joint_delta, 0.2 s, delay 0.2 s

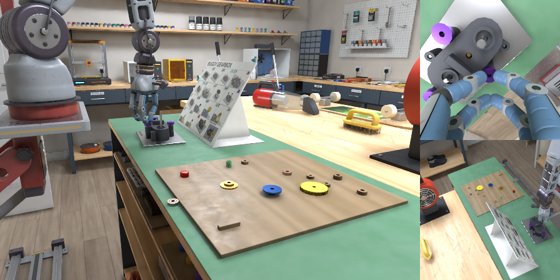R joints -23 28 144 20 12 143, 502 139 80, -7 4 -100, -75 -66 3, 8, tips 18 -11 147, 18 12 148, -18 6 146, -18 -4 146. Torso joints 520. Base. Camera 286 -894 289, 40 88 -27, 91 -41 0

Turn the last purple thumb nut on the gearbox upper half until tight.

R507504503643469761492t501520490i500469483m500476487r500524486 B500500500
